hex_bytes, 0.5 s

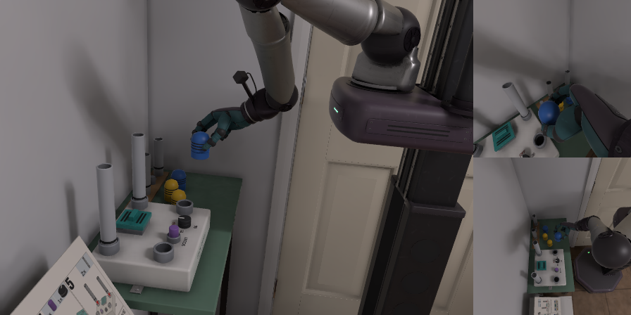R -63 345 929, -59 74 -32, -48 0 88, 41, tips 15 19 124, 24 74 125, 7 75 125, -10 42 56, -22 41 51. Base. Camera 584, 3 38 93, 100 -8 0

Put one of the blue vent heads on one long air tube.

CB667851186F804799B8B800800800800800800800800800800800800800800800800800800
